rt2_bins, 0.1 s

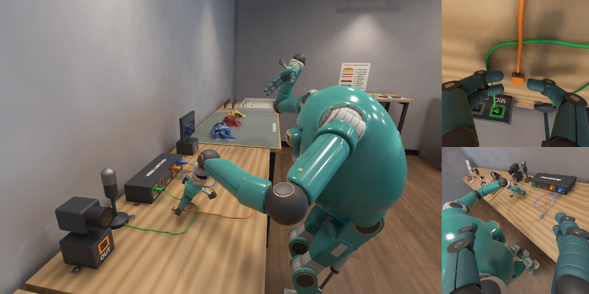R 231 -211 399, 40 77 -50, 71 -60 -37, 126, tips 0 -75 146, 12 74 147, -12 74 147. L 555 277 17, 48 -12 -87, 6 99 -11, 34, tips 0 26 130, 12 -25 130, -12 -25 130. Base. Camera 269 982 518, 19 -92 -34, -98 -20 0

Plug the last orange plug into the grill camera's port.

0 128 128 128 128 128 128 0 128 128 128 128 128 128 128 128 128 128 128 125 127 130 129 185 128 128 128 128 128 128 128 128 128 128 128 128
